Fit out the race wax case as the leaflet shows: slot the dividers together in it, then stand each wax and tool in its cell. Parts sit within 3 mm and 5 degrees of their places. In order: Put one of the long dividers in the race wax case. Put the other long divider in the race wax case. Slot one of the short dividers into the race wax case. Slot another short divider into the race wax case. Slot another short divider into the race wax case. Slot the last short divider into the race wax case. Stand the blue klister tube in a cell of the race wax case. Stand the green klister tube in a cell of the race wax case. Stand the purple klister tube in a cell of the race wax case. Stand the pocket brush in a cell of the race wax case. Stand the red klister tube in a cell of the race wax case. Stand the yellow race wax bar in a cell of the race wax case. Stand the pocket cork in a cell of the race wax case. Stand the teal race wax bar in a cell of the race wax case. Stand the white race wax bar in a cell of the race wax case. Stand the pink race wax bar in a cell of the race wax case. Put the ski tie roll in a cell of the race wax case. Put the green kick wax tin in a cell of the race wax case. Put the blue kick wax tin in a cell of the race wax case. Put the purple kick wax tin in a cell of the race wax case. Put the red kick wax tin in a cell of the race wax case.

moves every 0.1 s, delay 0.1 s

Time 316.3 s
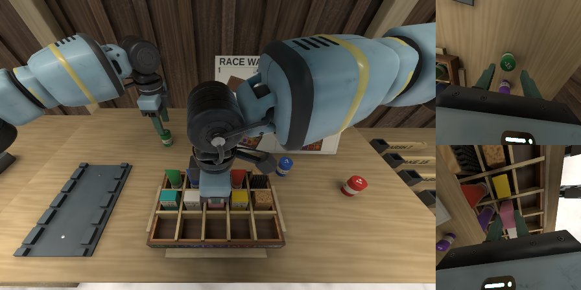C547 R498587289501600499502499400025e573515293 L454587349500600500500500600054e403536290 E500547

R500514500e498502501
R500508500e498503501
R500504500500500500511e500503501
R500502500
hold
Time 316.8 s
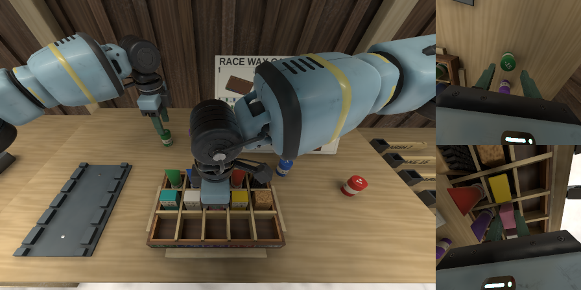C547 R497593289500600499502499400034e572517294 L453587349500600500500500600054e403536290 E500547

hold
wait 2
R500489500
R500477500
R501467500
R503462500500499499521
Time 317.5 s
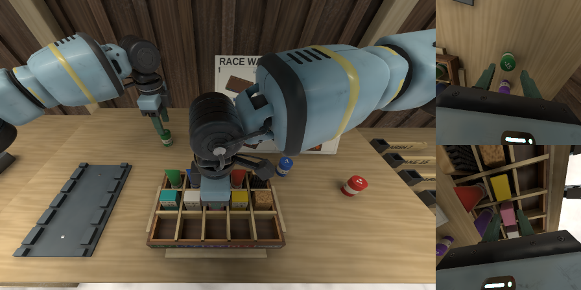C547 R497588289500600499502499400036e572515293 L453587349500600500500500600054e403536290 E500547

R510465503500497499500
R520473507500494498500
R535483511500491497500
R547491515500489496500e537497488
R555496518501488495500e542502486
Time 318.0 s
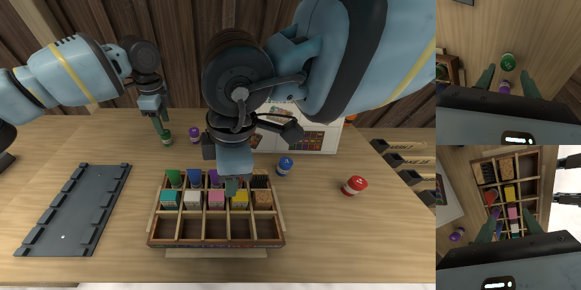C547 R509572293504600500512499401057e586509287 L454587349500600500500500600054e403536290 E500547

R559499520501488495500e545507484
R561500520501487495500e544511482
R561500521501487494500e543510479
R560500521502487494500e539509477
R560499521502487495500e538509474
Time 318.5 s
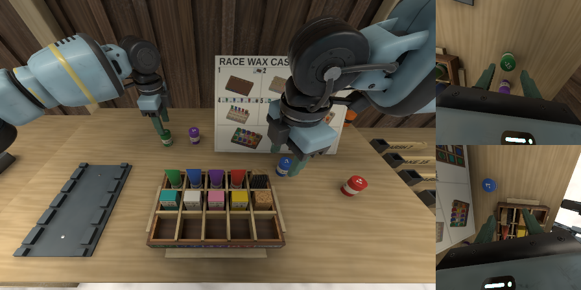C547 R538571303511599503533499406057e606513279 L453587349500600500500500600054e403536290 E500547

R561500520502487495500
R561500521503487495500
R560500521503487495500
R560500521503487495500
R559500521503487496500e523511472
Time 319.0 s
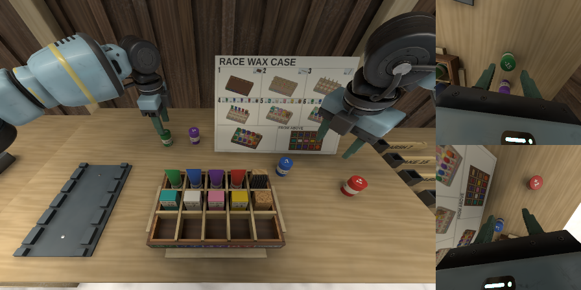C547 R574571316518598512557500418057e628522262 L453587349500600500500500600054e403536290 E500547

R559499521503487496500e520510473
R559498521504487496500e517511475
R559500522504487496500e514511478
R556501526504487496500e509508485
R551502530504487497500
